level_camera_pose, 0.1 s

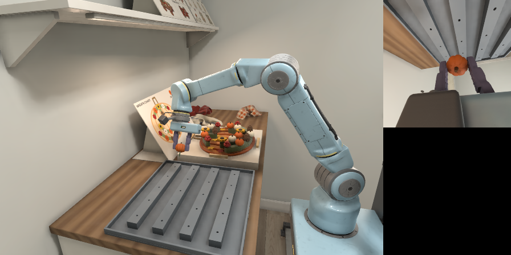R -66 348 781, -17 93 -34, 92 3 -38, 35. Base. Camera 1363, -1 34 94, 100 4 0
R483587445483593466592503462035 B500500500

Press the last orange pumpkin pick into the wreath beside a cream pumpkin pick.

R494585458485596475592504461000
